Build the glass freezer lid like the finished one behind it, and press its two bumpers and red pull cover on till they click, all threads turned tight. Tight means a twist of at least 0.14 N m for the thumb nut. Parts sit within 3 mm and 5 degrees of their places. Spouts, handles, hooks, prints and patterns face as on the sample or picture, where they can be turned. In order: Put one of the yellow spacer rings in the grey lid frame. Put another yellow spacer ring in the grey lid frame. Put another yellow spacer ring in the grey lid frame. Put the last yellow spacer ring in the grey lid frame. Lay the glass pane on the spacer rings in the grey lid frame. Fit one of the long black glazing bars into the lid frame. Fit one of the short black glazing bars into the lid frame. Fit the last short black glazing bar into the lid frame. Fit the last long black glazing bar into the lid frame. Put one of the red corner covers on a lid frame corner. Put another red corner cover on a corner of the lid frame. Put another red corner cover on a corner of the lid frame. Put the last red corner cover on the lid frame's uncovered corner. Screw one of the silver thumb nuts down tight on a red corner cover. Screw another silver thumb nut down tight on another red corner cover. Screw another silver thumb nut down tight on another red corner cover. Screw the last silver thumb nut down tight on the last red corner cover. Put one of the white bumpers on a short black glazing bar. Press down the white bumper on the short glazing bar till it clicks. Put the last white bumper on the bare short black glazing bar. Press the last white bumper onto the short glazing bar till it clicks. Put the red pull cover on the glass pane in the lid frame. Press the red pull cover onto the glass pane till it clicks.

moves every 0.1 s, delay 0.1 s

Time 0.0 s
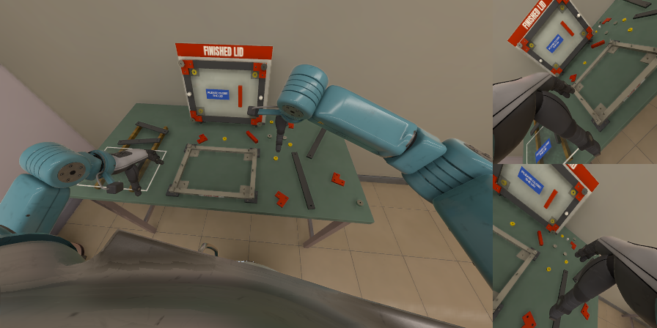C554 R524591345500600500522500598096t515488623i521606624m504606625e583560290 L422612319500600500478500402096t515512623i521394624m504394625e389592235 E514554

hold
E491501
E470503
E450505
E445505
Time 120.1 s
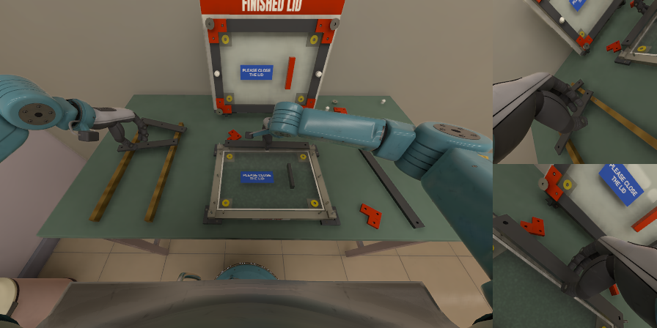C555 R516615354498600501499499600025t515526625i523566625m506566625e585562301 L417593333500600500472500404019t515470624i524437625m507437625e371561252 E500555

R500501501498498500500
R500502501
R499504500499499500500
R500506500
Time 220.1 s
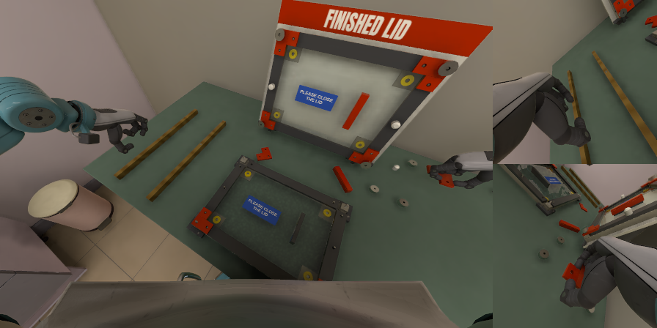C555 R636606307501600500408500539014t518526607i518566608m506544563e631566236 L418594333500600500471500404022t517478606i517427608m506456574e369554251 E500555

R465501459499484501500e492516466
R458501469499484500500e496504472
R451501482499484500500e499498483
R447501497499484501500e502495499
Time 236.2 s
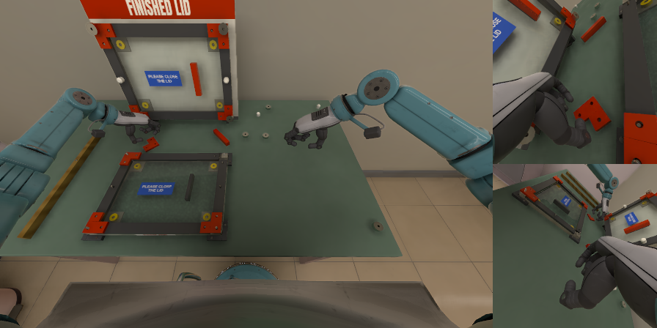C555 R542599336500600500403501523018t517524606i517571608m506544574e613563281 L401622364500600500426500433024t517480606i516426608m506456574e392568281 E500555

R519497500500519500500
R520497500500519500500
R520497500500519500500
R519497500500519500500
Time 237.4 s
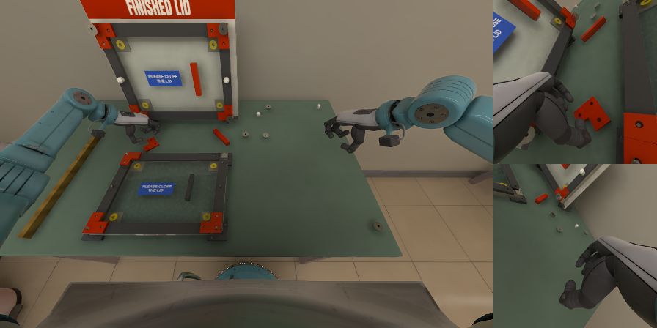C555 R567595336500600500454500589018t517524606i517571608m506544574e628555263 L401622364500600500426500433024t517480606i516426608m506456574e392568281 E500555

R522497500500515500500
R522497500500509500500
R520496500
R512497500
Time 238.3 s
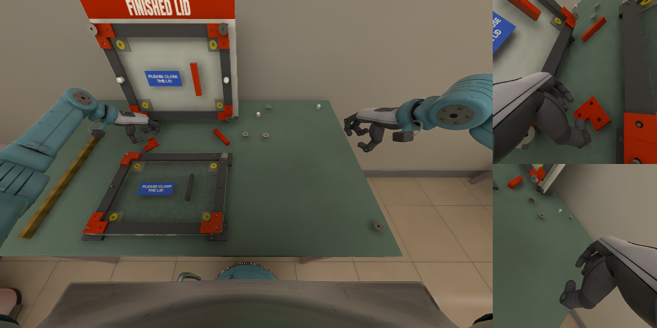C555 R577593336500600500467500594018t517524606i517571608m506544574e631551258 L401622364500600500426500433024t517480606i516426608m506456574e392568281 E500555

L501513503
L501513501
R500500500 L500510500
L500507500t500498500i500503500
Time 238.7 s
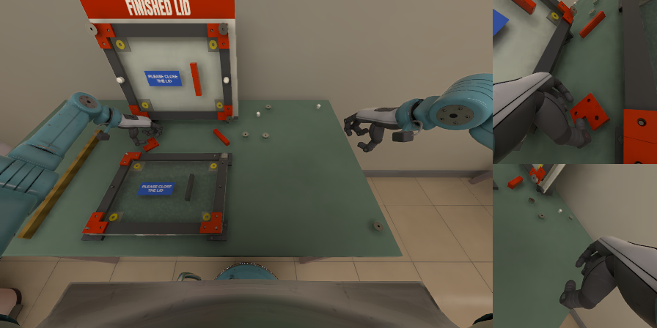C555 R577593336500600500467500594018t517524606i517571608m506544574e631551258 L401627365500600500426500433024t517480606i516426608m506456574e395569283 E500555

L500504500t500496500i500505500
L500503500
Lt501496500i501505500
L499501500i501505500
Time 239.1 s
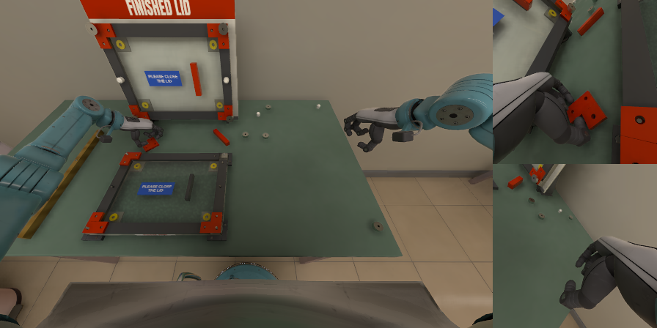C555 R577593337500600500467500594018t517524606i517571608m506544574e631551258 L401629365500600500426500433019t517477606i517430607m506456574e395570284 E500555

Lt500498500i500505500
Lt500502500i500501500
Lt500498499i501503499m500500499
Lt500494498i501505498m500500497
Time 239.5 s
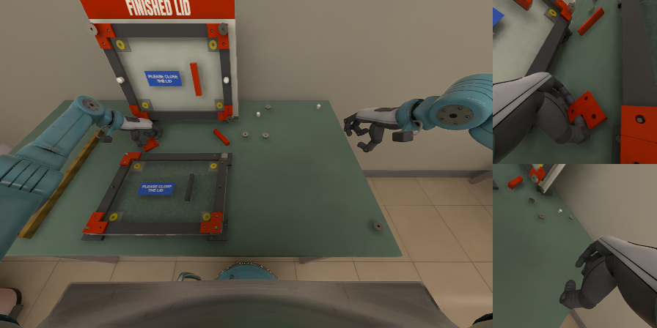C555 R577593337500600500467500594018t517524606i517571608m506544574e631551258 L401629365500600500426500433016t517477606i517434607m506456574e395570284 E500555

Lt500492497i501506497
L500498500t501491497i501509497m500500497
L500495500m500500497
L500488500m500500497
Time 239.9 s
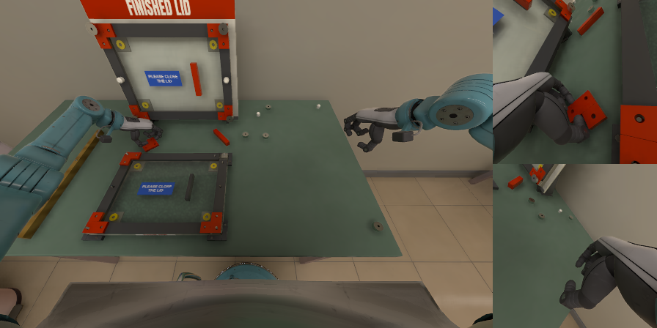C555 R577593336500600500467500594018t517524606i517571608m506544574e631551258 L401628365500600500426500433014t517474606i517434608m506456570e395569283 E500555

L500482500500499500500t500492497m500500497
L502472500501496500500
L505459499501490500500m500500497
L514457495500486500500e475489481
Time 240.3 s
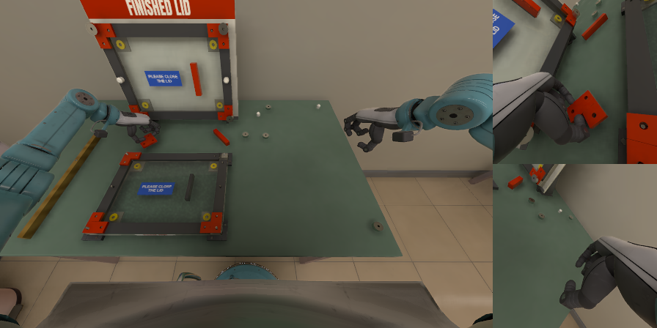C555 R577593336500600500467500594018t517524606i517571608m506544574e631551257 L401619365500600501429500430014t518474607i517434608m506456567e389567279 E500555

L529465490500484499500m500500497
L542478485500484499500
L549489483500484499500
L551497482500485499500m500499499
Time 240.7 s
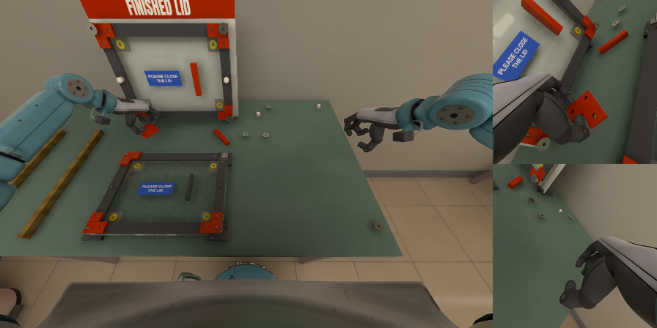C555 R577593336500600500467500594018t517524606i517571608m506544574e631551257 L414606361499600501447500415014t518474607i517434608m506456564e382565272 E500555

L552500482500485499500
L552500482500484498500
L552499482500484498500
L552500482500484499500
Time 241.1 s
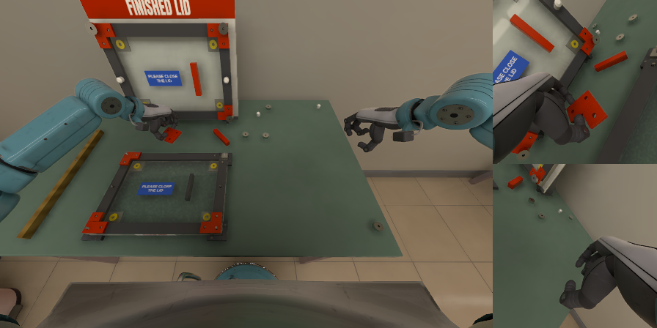C555 R577593336500600500467500594018t517524606i517571608m506544574e631551258 L436606354500600501467501406014t518474607i517434608m506455563e386570273 E500555

L552500482500484500500
L551501483500484500500
L550502483499484499500
L544508485499487499500e535514516
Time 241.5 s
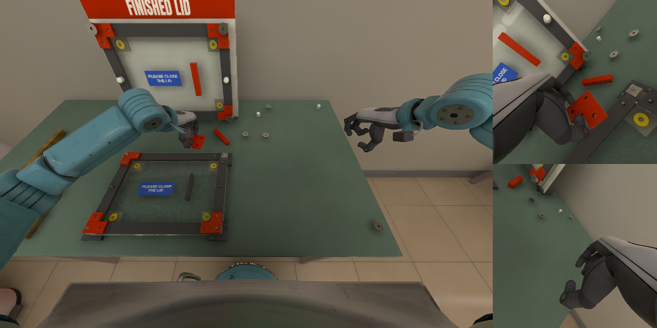C555 R577593336500600500467500594018t517524606i517571608m506544574e631551258 L458606346500600501490501401014t518474607i517434608m506455563e399577282 E500555

L533517488500490500500e528513509
L520523492500494500500
L509524496
L503517499500500500500
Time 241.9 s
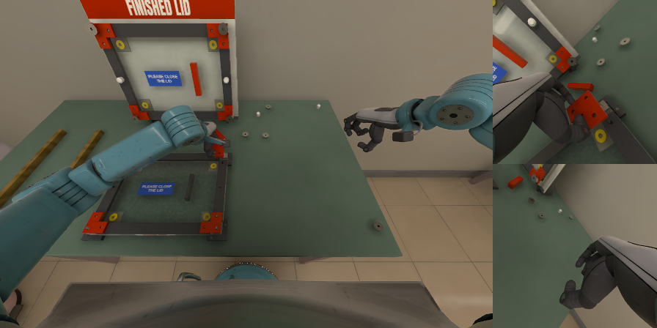C555 R577593336500600500467500594018t517524606i517571608m506544574e631551258 L470612342500600500502500400014t518474607i517434608m506455563e406581284 E500555

L500508500
L500502500
hold
hold
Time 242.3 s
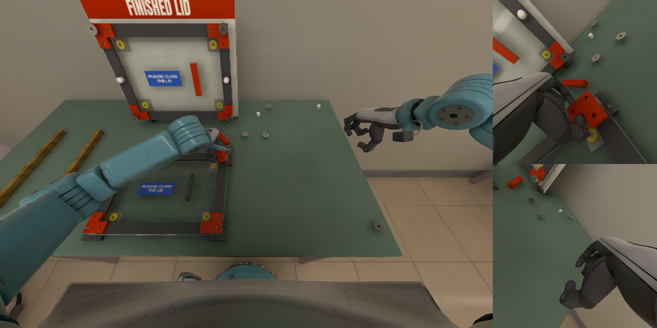C555 R577593336500600500467500594018t517524606i517571608m506544574e631551258 L470617342500600500502500400014t518474607i517434608m506455563e407583283 E500555

hold
L500500500500501499500
L500501500500501498500
L499503500
L500505500
L500506500
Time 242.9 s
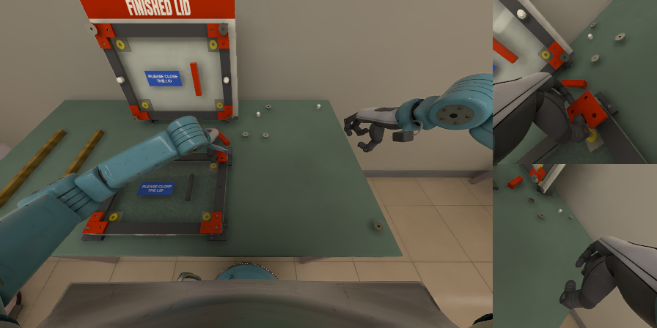C555 R577593336500600500467500594018t517524606i517571608m506544574e631551258 L470617342502600501501501400014t518474607i517434608m506455563e406584282 E500555

L500506500
L500507500
L500507500
L500506500
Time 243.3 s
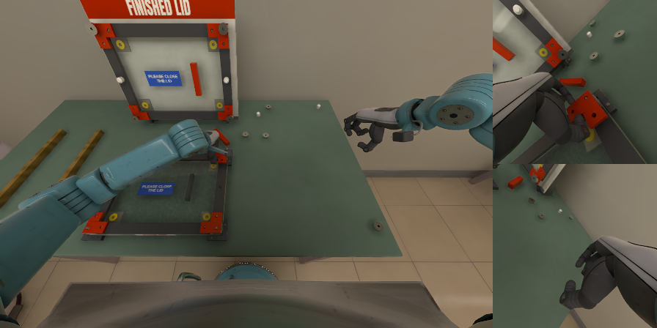C555 R577593336500600500467500594018t517524606i517571608m506544574e631551258 L470620342502600500501500400014t518474607i517434608m506455563e407585281 E500555

L500505500
L500506500
hold
Lt499493497i502510496
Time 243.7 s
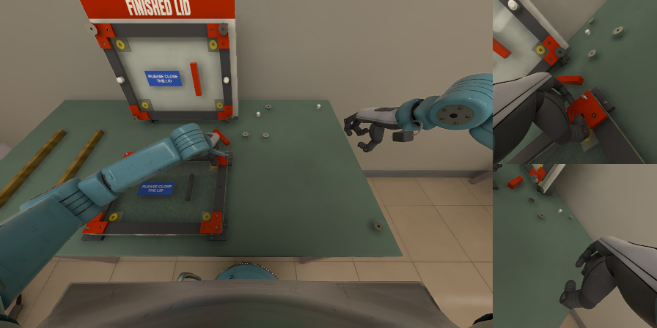C555 R577593336500600500467500594018t517524606i517571608m506544574e631551258 L470622342502600501501501400014t518474607i517434608m506455563e407585280 E500555

hold
hold
Lt500496498i501506497
L500502499t500499500i500501500
Lt500501500i500499500
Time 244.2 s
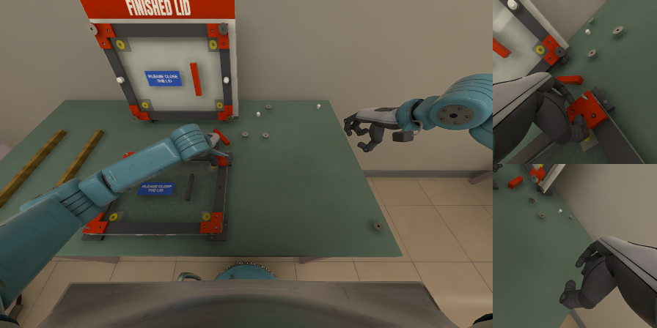C555 R577593336500600500467500594018t517524606i517571608m506544574e631551258 L470622342502600501501501400015t517474607i518433608m506455563e407585280 E500555

Lt500502500i500499500
Lt500503500i500498500
L500501500t500503500i500497500
Li499497500
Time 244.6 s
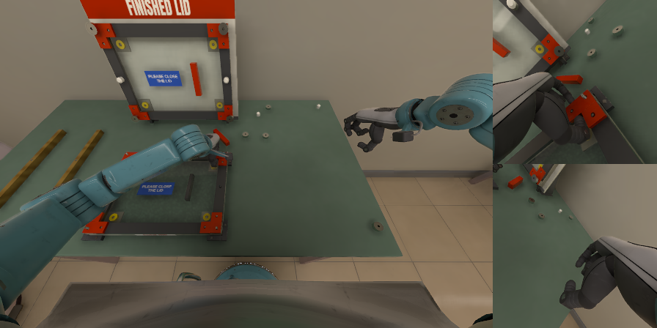C555 R577593336500600500467500594018t517524606i517571608m506544574e631551258 L470623342502600500501500400019t517477607i517431608m506455563e407585280 E500555

Lm500500502
L500495500m500501506
L500482500
L500471501t499499500m500500506
